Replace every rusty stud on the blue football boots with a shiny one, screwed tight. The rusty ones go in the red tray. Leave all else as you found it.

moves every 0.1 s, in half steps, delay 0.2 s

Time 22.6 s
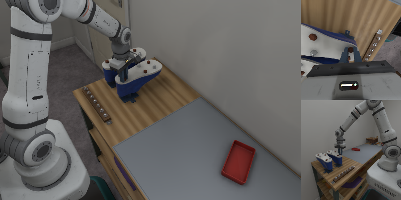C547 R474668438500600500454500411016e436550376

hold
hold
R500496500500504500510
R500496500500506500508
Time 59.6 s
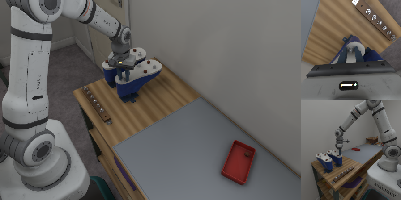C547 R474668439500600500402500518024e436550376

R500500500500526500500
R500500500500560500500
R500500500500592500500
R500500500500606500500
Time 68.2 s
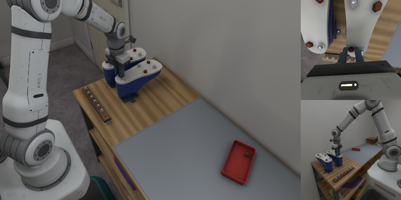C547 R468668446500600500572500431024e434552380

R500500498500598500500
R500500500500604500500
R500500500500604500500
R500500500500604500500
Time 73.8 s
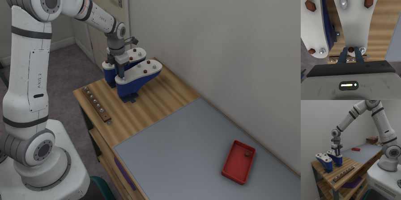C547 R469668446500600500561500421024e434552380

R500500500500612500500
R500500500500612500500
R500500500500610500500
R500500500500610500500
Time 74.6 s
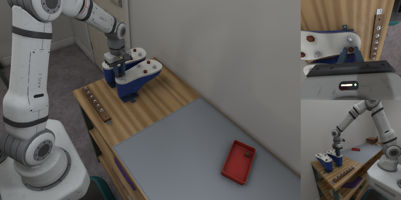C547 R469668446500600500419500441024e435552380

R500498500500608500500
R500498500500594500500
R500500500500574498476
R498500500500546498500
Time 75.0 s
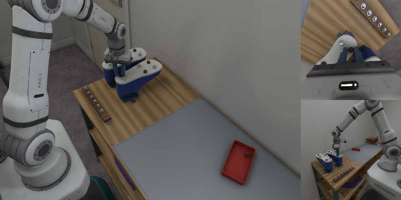C547 R469668446500600500402500520024e435552380

R498500500500520500500
R500498500500496502500
R500498500500474500500
R500498500502442500500
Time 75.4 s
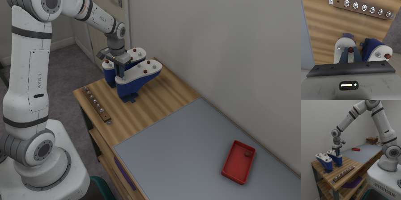C547 R469668446500600500422500563016e435552380

R500498500500414500500
R500496500500400500500
R500496500500398500500
R500496500500400500500
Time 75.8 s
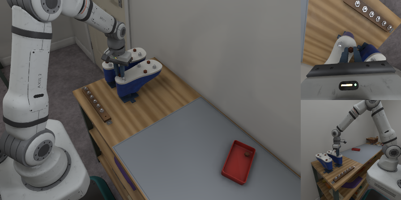C547 R469668446500600500404500527016e435552380

R500496500500400500500
R500496500500398500500
R500494500500398500500
R500494500500398500500
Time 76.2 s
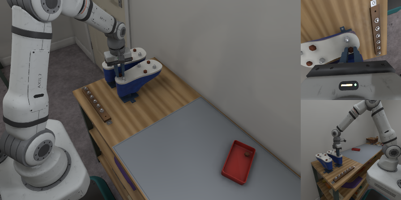C547 R469668446500600500411500454016e435552380

R500494500500398500500
R500494500500398500500
R500494500500400500500
R500492500500400500500
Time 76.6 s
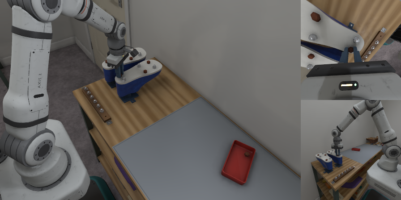C547 R469668446500600500459500409016e435552379

R500492500500398498500
R500492500500398498500
R500492500500406500500
R500492500500440500500
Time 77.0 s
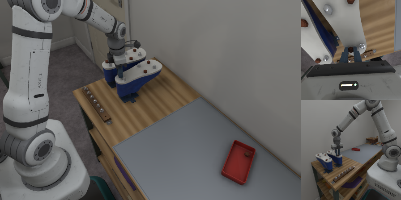C547 R469668446500600500542500409016e435552379

hold
hold
hold
R500476498
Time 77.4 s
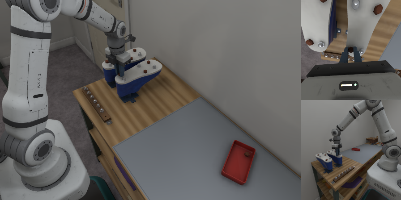C547 R469667446500600500577500437016e434551379

R505454495500504500500
R526458481500510500500
R549476467500514500500
R572492453500520500500
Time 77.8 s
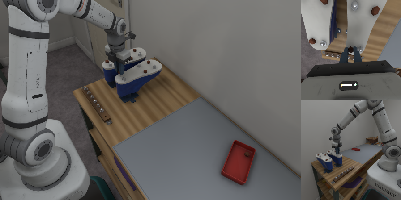C547 R469664446500600500577500436016e433550377

R586498443500526500500
R593504439498528500500
R595508439498528500500
R593512441500526500500
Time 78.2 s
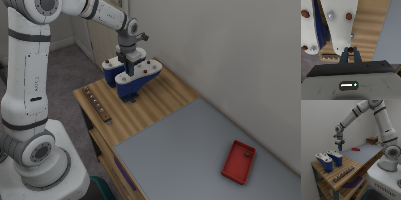C547 R483659436500600501566501425016e438549372

R593514441500526498500
R593518441498528498500
R593522441498528500500
R593524441500526500500
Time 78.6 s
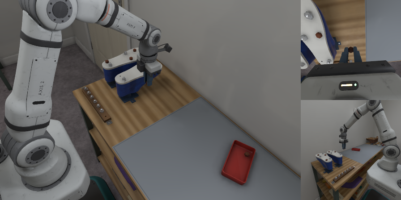C547 R504661423500600501550501413016e447551369

R593522441500526498500
R591522440498528498500
R591522440498528500500
R593522441500526500500
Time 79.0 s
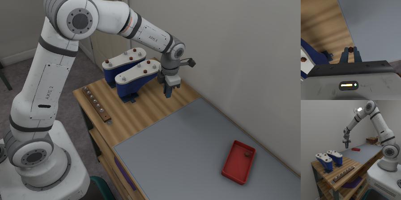C547 R522666412499600500533501406016e459556367

R593522441500526498500
R591522440500528498500
R591522440500528498500
R593522441500526500500
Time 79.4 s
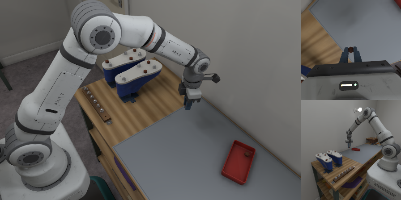C547 R545671397499600500511500401016e472563364

R593522443498526500500
R593522443498528498500
R591522440500528498500
R591522438500526500500
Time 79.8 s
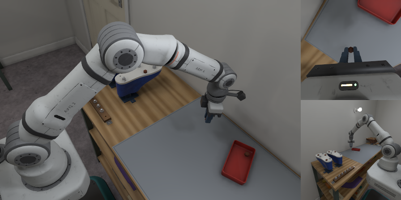C547 R562676386499600501493500400016e486575359

R593522441500526500500
R588522444498526498500
R579524448498524498500
R558528464501518496500
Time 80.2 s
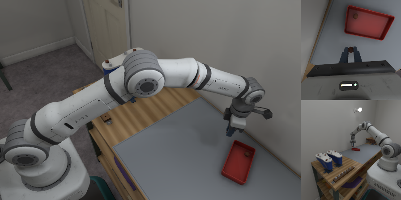C547 R585681371499600500470500405016e499591354

R537532479501510494500
R516518491
hold
hold
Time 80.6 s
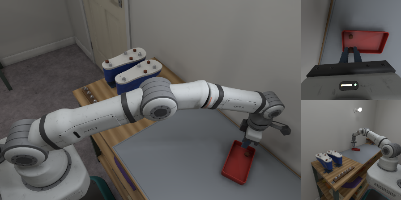C547 R598688363501600500458501409016e507608350

hold
R500500502
R500504500
R500518500
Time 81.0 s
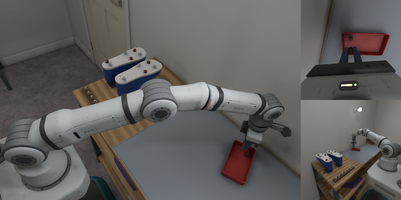C547 R598688363502600500458501409016e507608350

R502534500
R502544500
R500544500500500498500
R500534500
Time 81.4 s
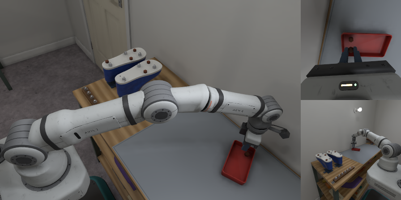C547 R599692363502600500458501409016e508610350

R500524500
R500516500
R500508500500500500510
R500502500500500500508
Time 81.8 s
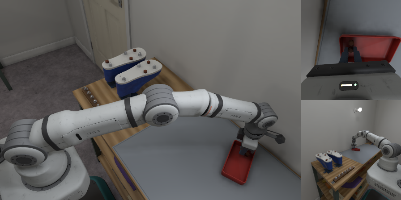C547 R599700363503600500458502409016e509613350

hold
hold
hold
hold
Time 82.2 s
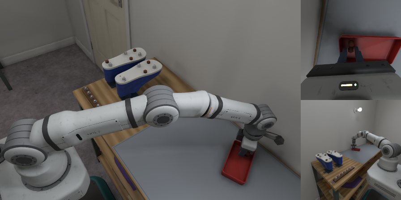C547 R599702363503600500458502409024e509614350

hold
hold
hold
hold
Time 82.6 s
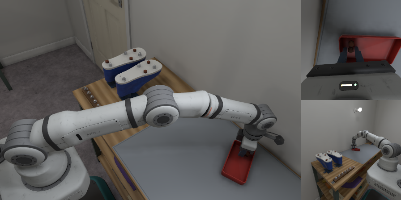C547 R599701363503600500458502409024e509614350

hold
hold
hold
hold
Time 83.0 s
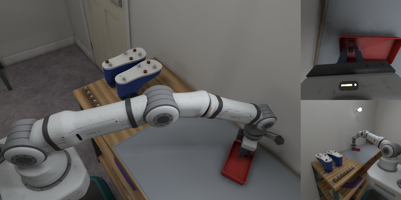C547 R599701363503600500458502409024e509614350

hold
R498474500500500500503
R492452500500500502500
R472452509499500504500
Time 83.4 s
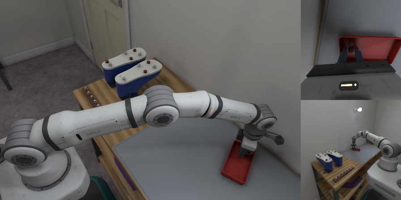C547 R599701363503600500458502409024e509614350

R448470518499500504500
R423480528499500504500
R404484534
R395488537
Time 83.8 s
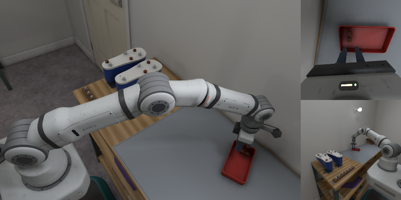C547 R591693365501600500457500410027e505603351

R395490537
R395490537
R395490537
R395490537
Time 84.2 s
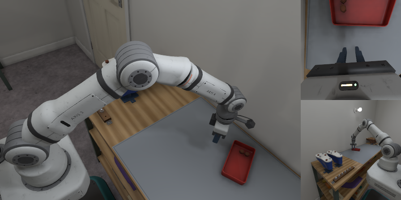C547 R569690373500600500457500410027e493583355

R395490537
R395490537
R395490537
R395490537
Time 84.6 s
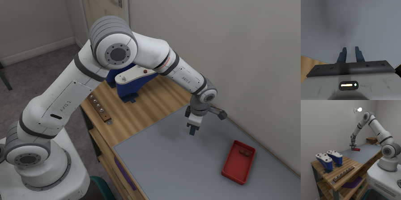C547 R549688380500600500457500410027e480569359

R397490537
R397490537
R397490537
R397490537
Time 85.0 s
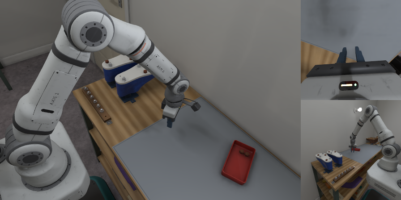C547 R526686388500600500457500410027e467559362

R395490537
R395490537502500500500
R397490537
R397490537
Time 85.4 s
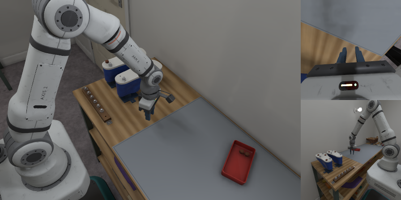C547 R501683397500600500457500410027e454552364

R397490537
R397490537
R397494539
R397500539
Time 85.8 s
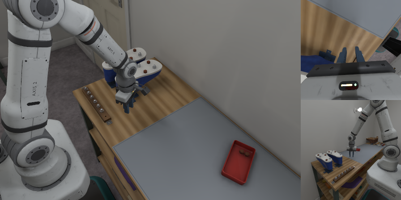C547 R481681404501600500457500410027e441547365

R399506538
R412526532
R430544527
R455550520
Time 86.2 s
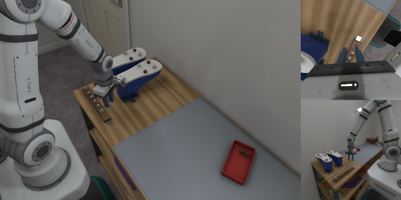C547 R456682413501600500457500410027e430546366

R473546511
R489528504
hold
hold
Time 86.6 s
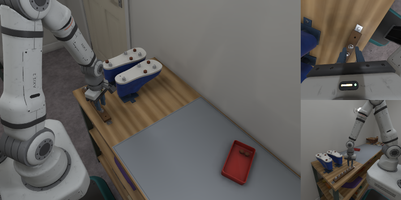C547 R447692416500600500457500410027e430549376

hold
hold
hold
R500514502
R500528502
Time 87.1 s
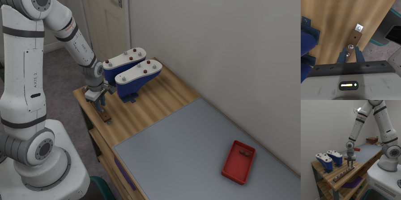C547 R447692416500600500457500410027e430550377

R500530502
R500522500
R500514500
R500508500
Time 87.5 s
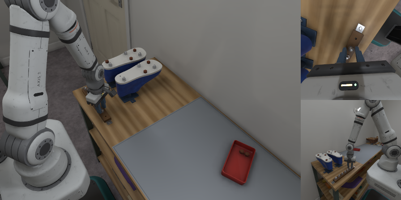C547 R447697417500600500457500410027e432552382

hold
R500500500
R500500500500500500473
hold
hold
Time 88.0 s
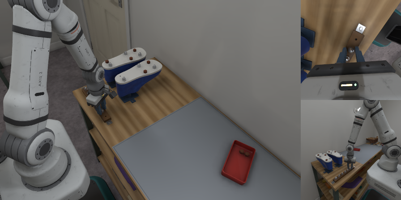C547 R447699417500600500457500410027e433553384

hold
hold
hold
hold
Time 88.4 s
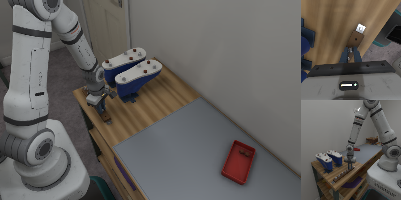C547 R447699417500600500457500410016e433553384

hold
R500474500500494500500
R502448500500488500500
R503438505500478500500
R508444512500468500500
R513450519500462500500
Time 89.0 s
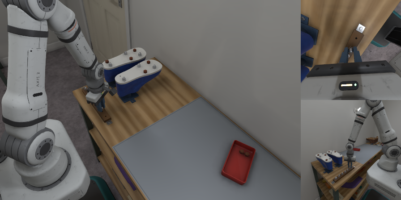C547 R447695417500600500460500408016e431550379

R517452520500462500500
R518452522498462500500
R518454524498462500500
R517454526500462500500
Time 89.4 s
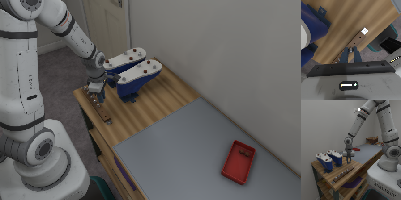C547 R449683420500600501483501401016e428546371

R520454524500462500500
R520452524500462500500
R519454526500462500500
R521458528500462500500
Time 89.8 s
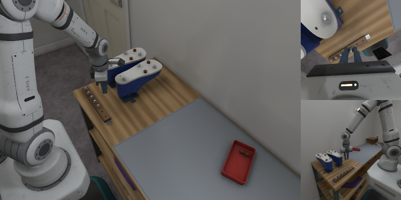C547 R454672426500600500516500401016e427545367

R523462531500462500500
R526468536500462500500
R529476538500462500500
R532488543500462500500
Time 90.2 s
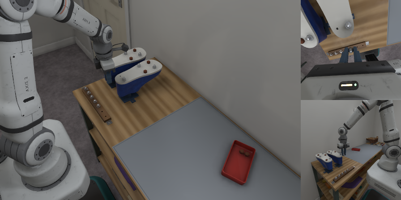C547 R458662432500600500543500410016e427545366

R532496543500462500500
R531504541500464500500
R528508536500468500500
R516506521502482500500
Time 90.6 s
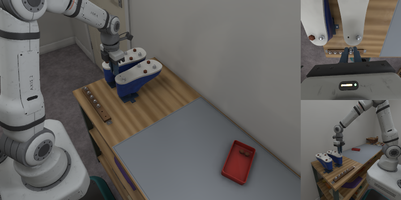C547 R465659441500600500567500426016e430547372

R505500507
hold
R500500500500500498500
hold
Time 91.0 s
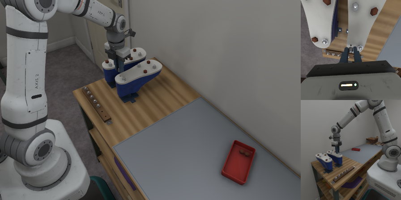C547 R469660446499600500578500437016e433550376

R498500500
hold
hold
R500516500
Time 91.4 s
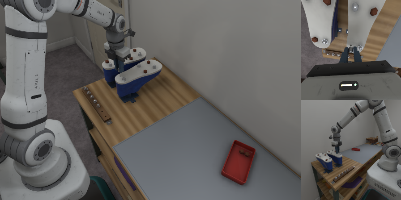C547 R469660446500600500578500437016e433550376

R500530498
R500530500
R500518500
R500514500500506500500
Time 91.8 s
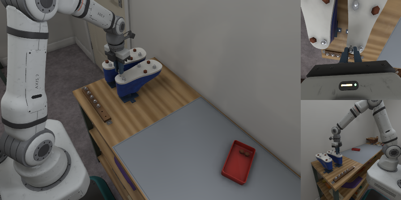C547 R468663446500600500578500437016e433550377

R500512500500516500500
R500512500500526500500
R500508500500532500500
R498504500500522500500
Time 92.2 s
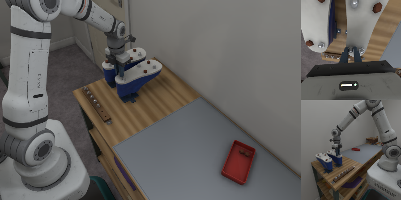C547 R468667446500600500575500434016e434552379

hold
hold
R500504500500546500500
R500504500500592500500
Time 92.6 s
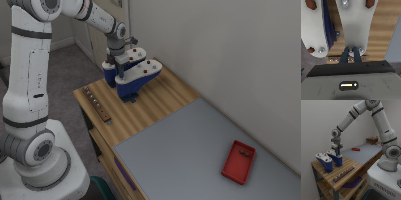C547 R469668446500600500563500422016e434552380

R500504500500610500500
R500504500500612500500
R500504500500612500500
R500504500500612500500
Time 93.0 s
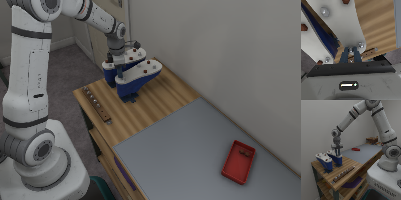C547 R469668446500600500514500401016e435552380

R500504500500612500500
R500504500500612500500
R500504500500612500500
R500504500500612500500
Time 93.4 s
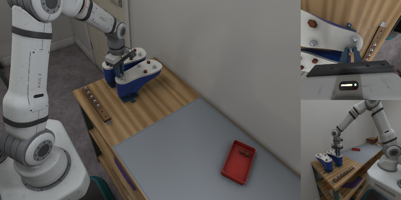C547 R469668446500600500436500423016e435552380

R500504500500612500500
R500504500500612498500
R500504500500612498500
R500502500500612500500
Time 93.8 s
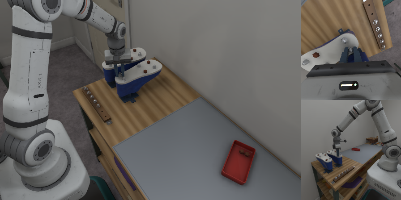C547 R469668446500600500400500495016e435552380

R500502500500612500500
R500502500500612500500
R500502500502612500500
R498502500502614500500
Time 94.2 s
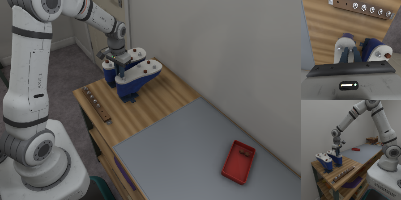C547 R469668446500600500422500563016e435552380

R498502500500614500500
R498502500500612500500
R498502500500612500500
R498502500500612500500
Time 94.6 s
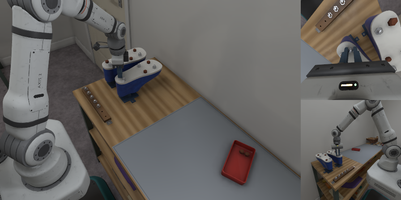C547 R469668446500600500495500600016e435552380

R498502500500612500500
R498502500500612500500
R498502500500612500500
R500502500500604500500
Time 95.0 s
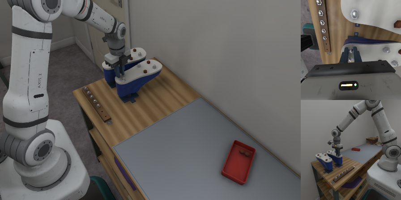C547 R469668446500600500577500564016e435552380

R500502500500566500500
hold
hold
hold
